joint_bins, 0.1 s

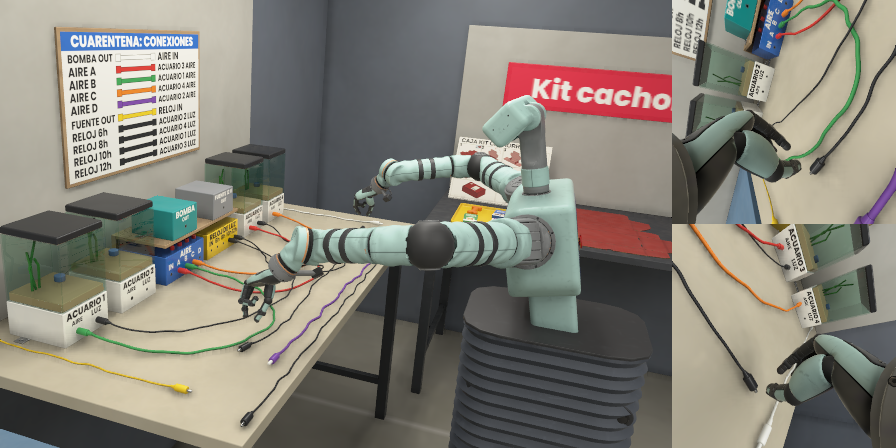R joints 77 81 -67 88 75 -66 46, 633 -447 890, 3 -37 -93, 100 7 1, 9, tips 13 24 104, 13 54 105, 6 36 62. L joints 89 88 -87 92 79 -51 36, 616 450 893, 8 37 -93, -98 20 0, 9, tips 12 -24 104, 13 -54 105, 5 -36 62. Torso joints 166. Base. Camera 76 1557 1501, 30 -91 -30, -94 -33 7

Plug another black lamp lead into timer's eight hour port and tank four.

127 130 128 129 128 129 128 28 128 128 128 128 128 128 128 128 128 129 129 128 131 127 127 130 27 128 128 128 128 128 128 128 128 128 128 128 128 128
